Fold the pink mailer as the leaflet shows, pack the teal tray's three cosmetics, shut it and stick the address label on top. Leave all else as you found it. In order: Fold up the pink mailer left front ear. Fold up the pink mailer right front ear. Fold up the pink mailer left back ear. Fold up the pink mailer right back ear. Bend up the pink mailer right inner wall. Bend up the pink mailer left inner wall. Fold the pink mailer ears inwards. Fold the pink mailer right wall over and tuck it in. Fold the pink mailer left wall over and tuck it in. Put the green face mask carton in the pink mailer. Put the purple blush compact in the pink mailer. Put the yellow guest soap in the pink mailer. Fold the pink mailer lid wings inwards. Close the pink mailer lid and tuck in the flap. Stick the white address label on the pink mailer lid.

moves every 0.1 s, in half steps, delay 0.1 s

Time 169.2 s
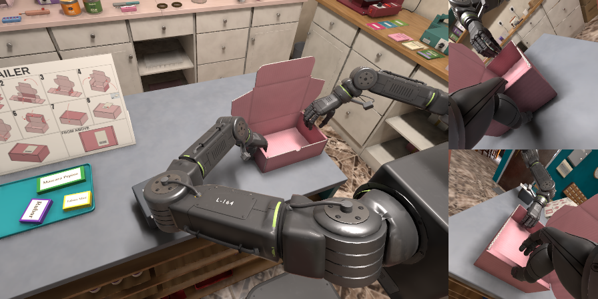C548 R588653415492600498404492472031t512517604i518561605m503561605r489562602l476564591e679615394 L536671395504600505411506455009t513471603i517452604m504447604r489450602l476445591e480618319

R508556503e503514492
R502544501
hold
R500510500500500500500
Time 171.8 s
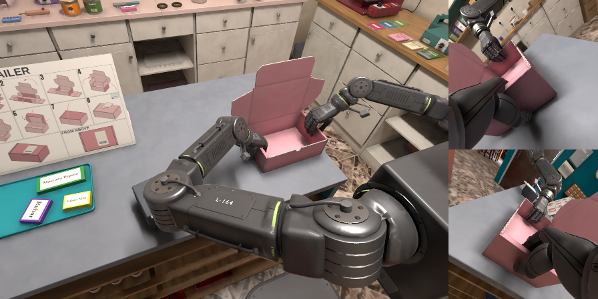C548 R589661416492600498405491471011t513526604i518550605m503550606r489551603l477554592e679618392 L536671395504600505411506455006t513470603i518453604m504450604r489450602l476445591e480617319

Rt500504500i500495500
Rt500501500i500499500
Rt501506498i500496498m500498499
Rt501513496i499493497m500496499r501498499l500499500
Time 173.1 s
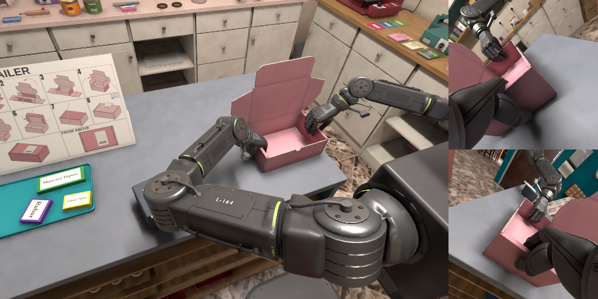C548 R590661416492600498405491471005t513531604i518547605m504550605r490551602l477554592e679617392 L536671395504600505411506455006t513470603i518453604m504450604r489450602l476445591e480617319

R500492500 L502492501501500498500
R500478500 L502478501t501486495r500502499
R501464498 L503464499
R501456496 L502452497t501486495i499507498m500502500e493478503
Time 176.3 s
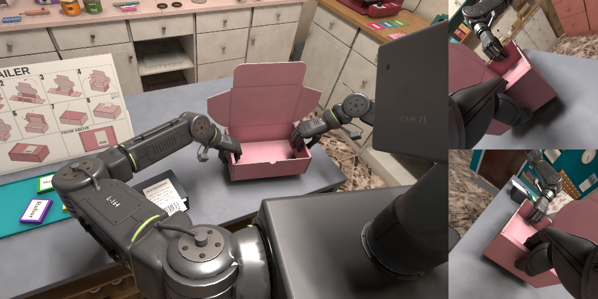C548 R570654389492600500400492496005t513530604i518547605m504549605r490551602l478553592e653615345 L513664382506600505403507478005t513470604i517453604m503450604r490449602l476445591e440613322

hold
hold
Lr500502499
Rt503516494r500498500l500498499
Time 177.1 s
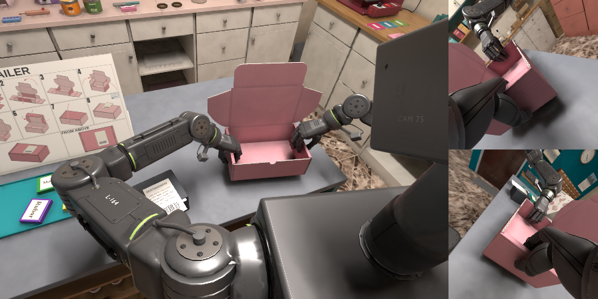C548 R570654389492600500400492496005t513530604i518547605m504549605r490551603l477552591e652615344 L513664382506600504403507478005t513470604i518453604m503450604r489449602l476445591e439613323

R499528497 L499528497
R499536497 L499534497
R499532497 L499532497r500502499
R499526497 L499524497
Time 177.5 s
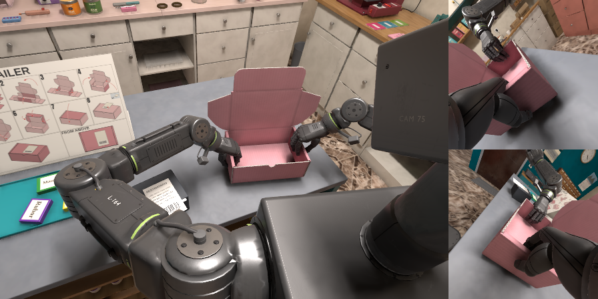C548 R570658389491600499400491496005t513530604i518547605m504549605r490550602l477553592e652616343 L513668382506600504403507478005t513470604i518453604m503450604r489449602l476445591e439615323

R499520497 L499520497
R499514497
hold
hold
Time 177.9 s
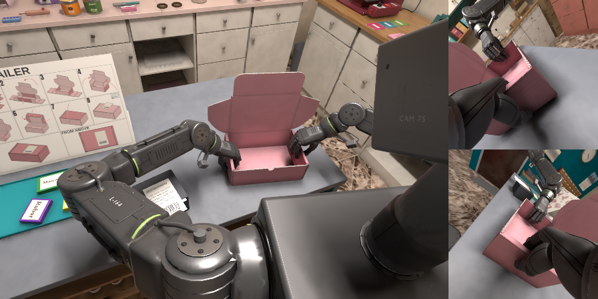C548 R570661389491600499400491496005t513530604i518547605m504549605r490550602l477552592e652618343 L513671382506600505403507478005t513470604i518453604m503450604r489449602l476445591e440617322

L501502498
hold
Lr500501500
L498498499501500498500
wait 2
Lr501502500
Rt501510497i499495498m500498499r500498500 L499500497498500499500t501491497i499504499m500501500r500501500
Rt500502500i500499500m500499500r500499500l500499500 Lt500498500i500501500m500501500r500500499
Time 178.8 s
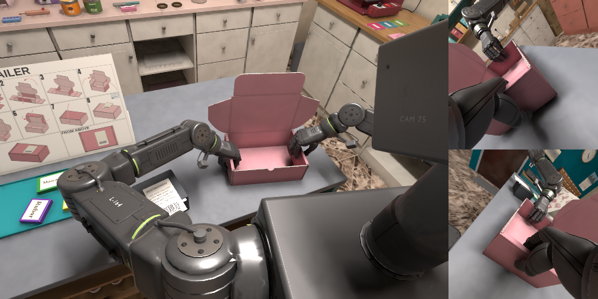C548 R570662389491600500400491496005t513530604i518547605m504549605r490550602l477552591e651618343 L513671382505600505403506479005t513470604i518453604m503450604r489449603l476445591e439617322

R501498496t500499500i500501500m500501500r500501500l500501500 Lt500501500i500499500m500499500r500499500l500499500
Rt500499500i500501500m500502500r500502500l500502500 Lt500501500i500499500m500498500r500498500l500498500
R501488498t500498500i500502500m500503500r500503500l500503500 L501488498t500502500i500498500m500497500r500497500l500497500
R501462498t500498500i500502500m500503500r500503500l500503500 L499458497t500502500i500497500m500497500r500497500l500497500
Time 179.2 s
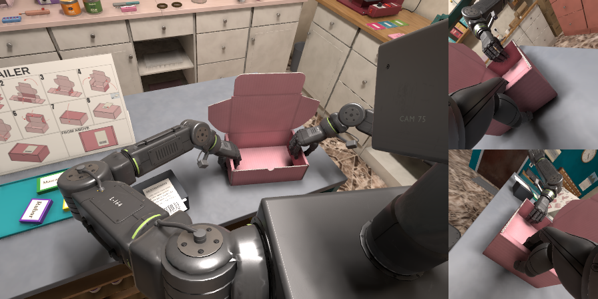C548 R570661389491600500400491496009t513528604i518549605m504551605r489552603l477554592e652618343 L513671382505600505402506479009t513472604i518451605m503449604r489448602l476444591e440617322

R501436498t500493500i500509500m500507500r500507500l500507500 L501428498t500508500i500492500m500492500r500492500l500493500
R505424496500504500500t500488500i500514500m500512500r500510500l500512500 L499404497t500513500i500486500m500487500r500489500l501489500
R514424497502514501500t500483500i500517500m500516500r500515499l500516500 L495400497500496500500t500517500i500482500m500483501r500488500l500484500
R531434497501526503500t500483500i500517500m500516500r500512500l500514500 L479408495498490499500t500519500i500481500m500482501r500486500l500484498
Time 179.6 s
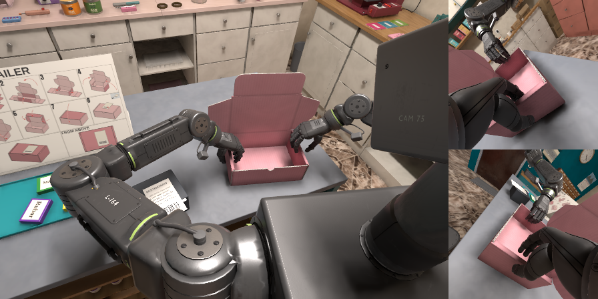C548 R571652389491600500400491497029t513519605i518560605m504561605r489561603l477564592e653615343 L513660382506600505403507478031t513482604i518439605m503438604r489438602l477434592e438613322

R547444496501540506500t500488500r500511500l500507500 L452424491497480501500t500517500i500484500m500485500r500484500l500487497
R559456495503552507500 L419446488497468501500m500491500l501494498e454460444
R568464493503560507500l500501500 L386466482497454501500
R572468494503564507500 L359484478497444501500
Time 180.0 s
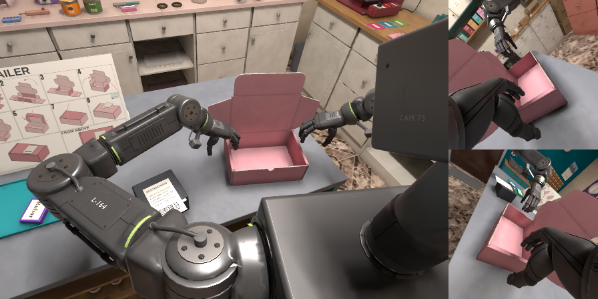C548 R578643389489599503403489520057t513505605i518574606m504574605r489574603l477575592e660610337 L505648381505600505406506466067t513501604i518421605m503420605r489421602l477418589e433607318

R572468494503566509500 L342494478497436501500
R574470495503566509500i499500500 L333500477497434501500
R565472494503558507500 L331502478497432501500
R544480496502538504500 L332502476497432501500
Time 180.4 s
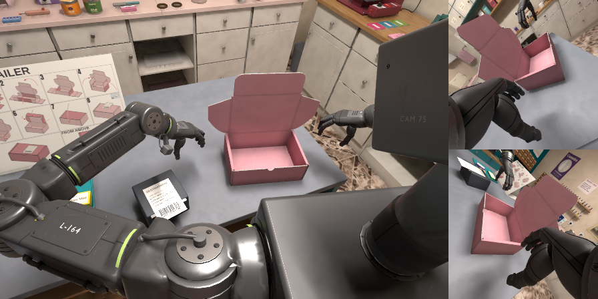C548 R590638389487599509418484554058t513504605i518574605m504574605r489575603l477576592e670603324 L479647378504600505424506436069t512502604i518420605m503420605r489420602l477419589e424602300

R522490496501518503500 L331502478497432501500
L331502478496432502500
L331502478496432502500
L332502476496432502500
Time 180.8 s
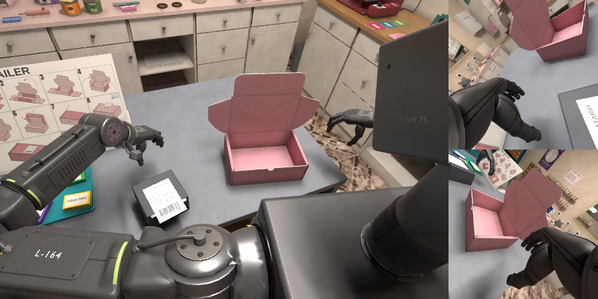C548 R594637388486598511425482564058t513504605i517574605m504574605r489575603l477576592e673600319 L451648375502600504454505412069t512502604i518420605m503420605r489420602l477419589e420596283

L332502476497432501500
L332502476497432501500
L331502478496432502500
L331500478496432502500
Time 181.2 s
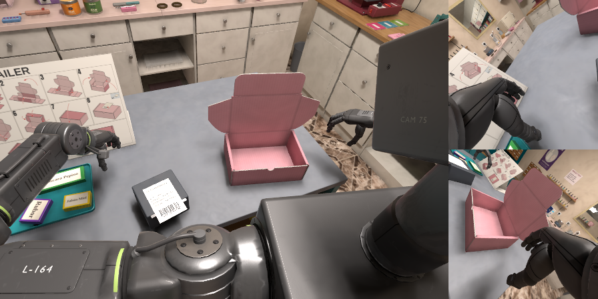C548 R594637388486598511425482564058t513504605i517574605m504574605r489575603l477576592e673600319 L424648371502600502490503400069t512502604i518420605m503420605r489420602l477419589e420592274

L332502479496432502500
L332502479496432502500
L353502481498440503500
L403500486499458502500
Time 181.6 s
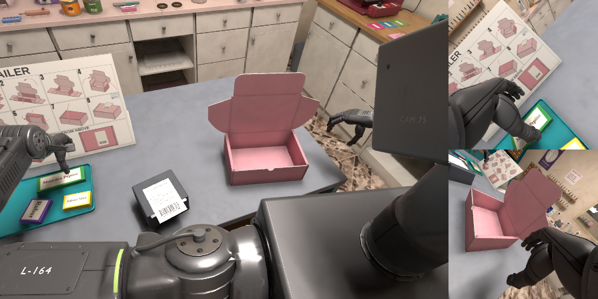C548 R594637388486598511425482563058t513504605i517574605m504574605r489575603l477576592e673600319 L396649368501600500528500404069t512502604i518420605m503420605r489420602l477419589e420592273

L452500491
hold
hold
hold
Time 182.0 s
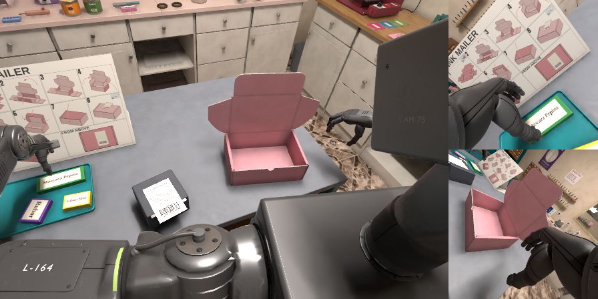C548 R594637388486598511425482563058t513504605i517574605m504574605r489575603l477576592e673600319 L387649366501600500541500409069t512502604i518420605m503420605r489420602l477419589e420593275

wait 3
R503500499
hold
L499498497
hold
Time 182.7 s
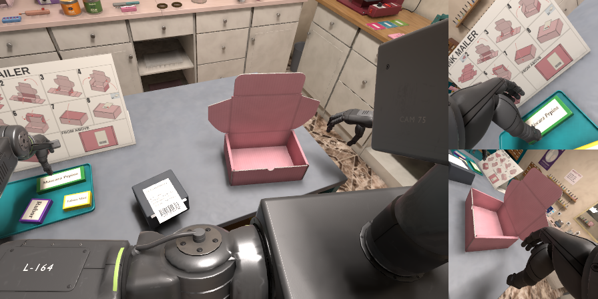C548 R594637389486598511425482563058t513504605i517574605m504574605r489575603l477576592e673600319 L387649366500600500541500409069t513502604i518420605m503420605r489420602l477419589e420593275

hold
hold
L503522499t500499500m500501500l500501500
L503544499
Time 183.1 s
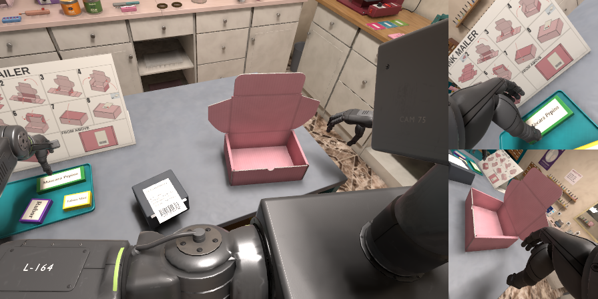C548 R594637389486598511425482563058t513504605i517574605m504574605r489575603l477576592e673600319 L387649366500600500541500409069t512502604i518420605m503420605r489420602l477419589e420593275

L502564501
L500568500
L500568500
L500564500
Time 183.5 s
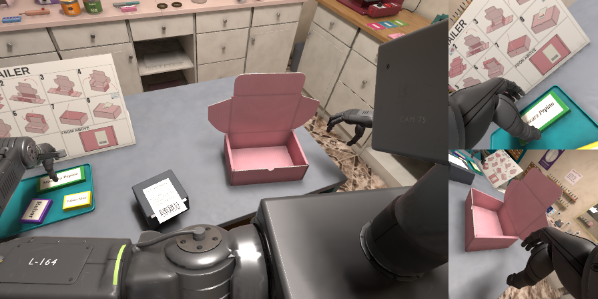C548 R594637389486598511425482563058t513504605i517574605m504574605r489575603l477576592e673600319 L387659367500600500541500409067t513501604i518420605m503421605r489420602l477420589e420595277

L500556500
L501546498
L501530498
hold
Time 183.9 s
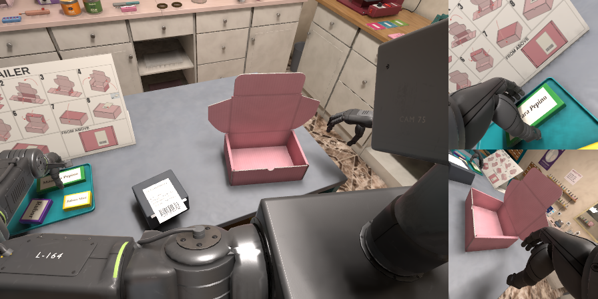C548 R594637389486598511425482563058t513504605i517574605m504574605r489575603l477576592e673600319 L387668367500600500541500409067t513501604i518420605m503421605r489420602l477420589e420598280

hold
hold
hold
Lt500494500i500506500m500505500r500504500l500512503
hold
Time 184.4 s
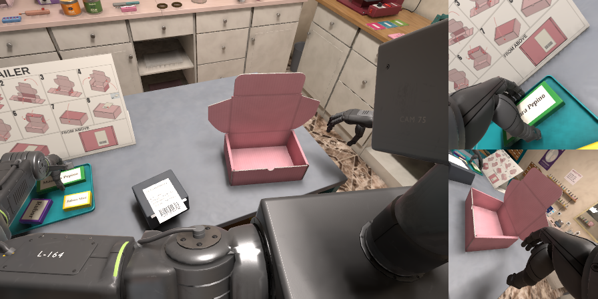C548 R594637389486598511425482563058t513504605i517574605m504574605r489575603l477576592e673600319 L386669367500600500541500409067t513500604i518421605m503421605r489420602l477420589e420598280

Lt500495500i500506500m500505500r500505500l500510501
Lt500495500i500506500m500505500r500505500l500505500
Lt500495500i500506500m500505500r500505500l500504500
Lt500495500i500502500m500505500r500505500l500505500
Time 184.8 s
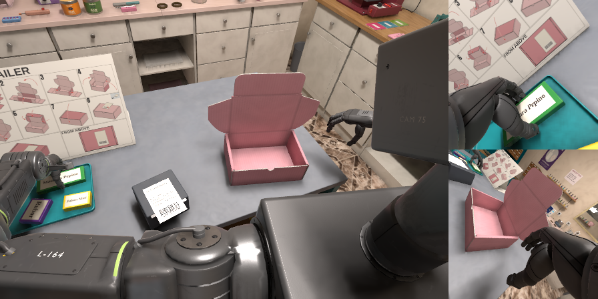C548 R594637389486598511425482563058t513504605i517574605m504574605r489575603l477576592e673600319 L386669367500600500541500409053t513494604i518429605m503428605r489427602l477433592e420598280

Lt500497500m500501500r500506500l500499500
Lt500491500i500505500m500501500r500506500
Lt501485499i500508500m500502499r500501500
Lt501483499i500508500m500503500r500501500
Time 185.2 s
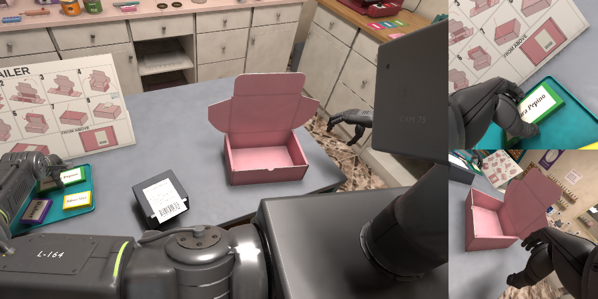C548 R594637389486598511425482563058t513504605i517574605m504574605r489575603l477576592e673600319 L386669367500600500541500409052t513494604i518430605m503429605r489431602l477434592e420598280

Lt500482498i500509499m500504499
Lt500483498m500505499
L501498498l500501500
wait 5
L501494498
L501490498
L501474498
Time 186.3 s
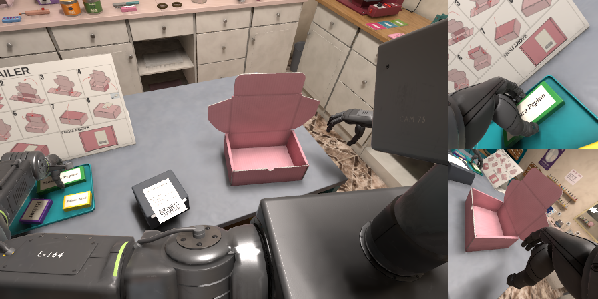C548 R594637389486598511425482563058t513504605i517574605m504574605r489575603l477576592e673600319 L386669367500600500541500409050t513492604i518430605m503429605r489430602l477434592e420598280

L501448498
L504426498500502500500
L506408499
L520410499502508501500
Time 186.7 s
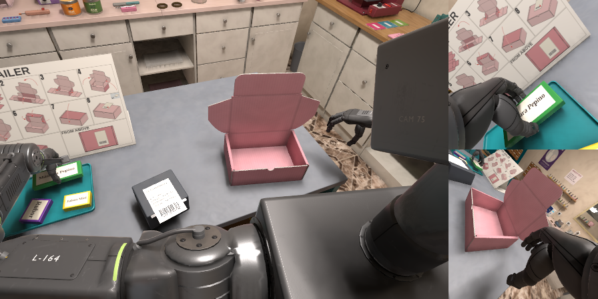C548 R594637389486598511425482563058t513504605i517574605m504574605r489575603l477576592e673600319 L387661367500600500541500409050t513492604i518430605m503429605r489430602l477434592e420596279

L540418501503518499500
L573438504506532499500t499484499r501502499
L606458508509546497500
L634476510511556495500
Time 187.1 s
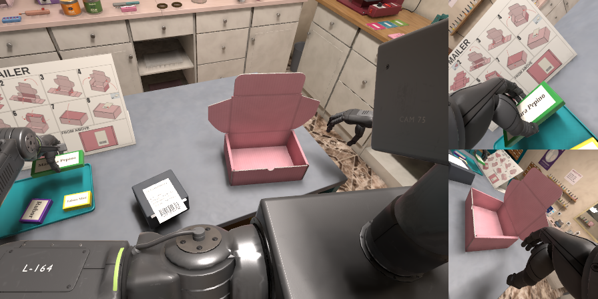C548 R594637389486598511425482563058t513504605i517574605m504574605r489575603l477576592e673600319 L394649368500600502530502405050t513493605i518430605m503429605r490430602l477434592e420592274

L653486511513564495500
L662492512513568495500
L666494513515572493500
L668496514515572493500
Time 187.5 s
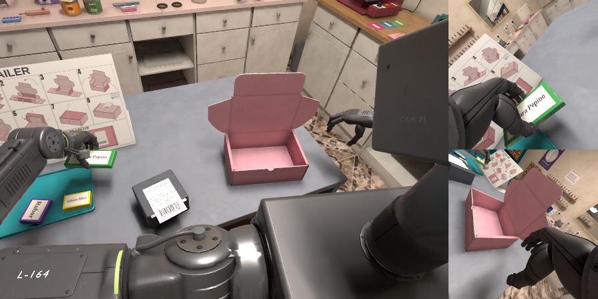C548 R594637389486598511425482563058t513504605i517574605m504574605r489575603l477576592e673600319 L418647370504600508496508400050t512493605i518430605m503429605r490430602l477434592e420590271

L668496514515572493500
L668496514515572493500
L666494513513572492500
L665494514513572492500t501483498i499509500
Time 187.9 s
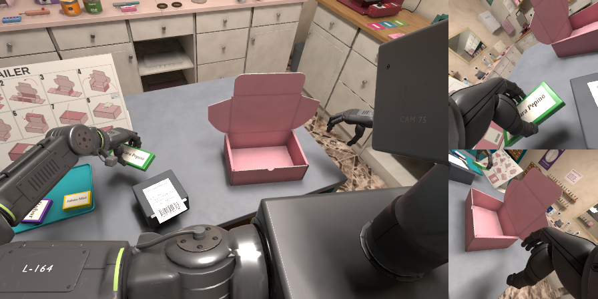C548 R594637389486598511425482563058t513504605i517574605m504574605r489575603l477576592e673600319 L445646373511599513457516411050t512493605i518430605m503429605r490430602l477434592e420592274

L667494516515572493500e505542577
L667496516513570495500e510542587
L668496517511566498500
L666496520507558500500
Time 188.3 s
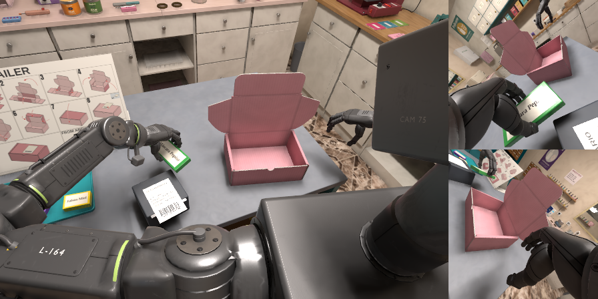C548 R594637389486598511425482563058t513504605i517574605m504574605r489575603l477576592e673600319 L472645376519597514427523436050t512492605i517430605m503429605r490430602l477434592e421598285

L667496523504548505500
L667496526499538509500
L668496528497532515500e564522639
L666496530496528517500e579514642
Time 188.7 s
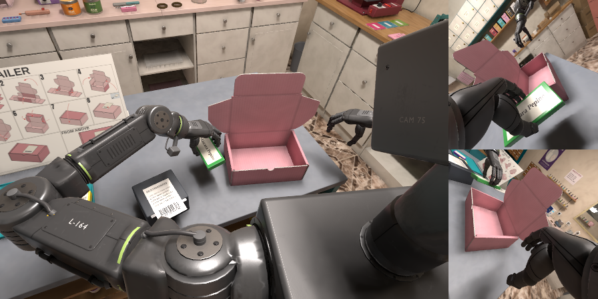C548 R594637389487598511425482564058t513504605i517574605m504574605r489575603l477576592e673600319 L499645380519598509412521458050t512492605i517430605m503429605r490430602l477434592e426606304

L665496532496526517500e595506641
L665496529496524517500e610500637
L665498529495524518500
L665498529495524518500
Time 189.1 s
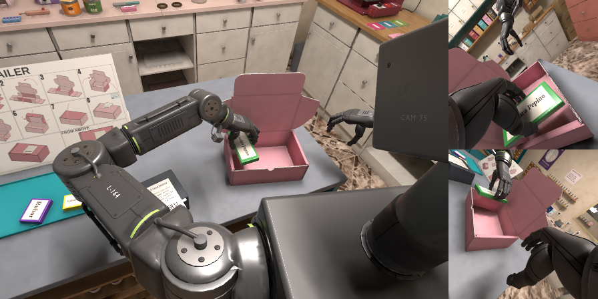C548 R595637389486598511425482564058t513504605i517574605m504574605r489575603l477576592e673600319 L525645385510599504405511471050t512492605i517430605m503429605r490430602l477434592e440607327

L666498530495524518500
L638496525497520515500t502484498r499502501
L587496514
L538496505501506503500
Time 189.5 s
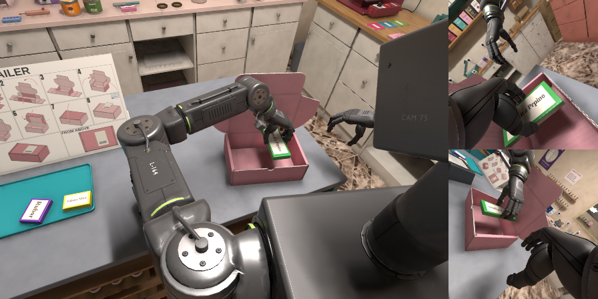C548 R595637389486598511425482564058t513504605i517574605m504574605r489575603l477576592e673600319 L550645390500600499401500484050t513492605i517430605m503429605r489430602l477434592e463606345

L508498498
hold
hold
Lt499484498i500510499
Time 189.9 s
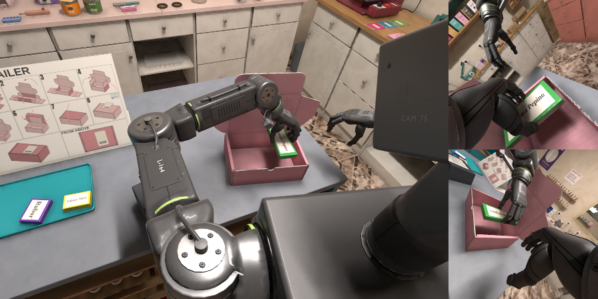C548 R594637389486598511425482563058t513504605i517574605m504574605r489575603l477576592e673600319 L553645390500600500401500486050t514492605i517429605m503429605r489430603l477434592e469606348

hold
hold
L495498497
hold
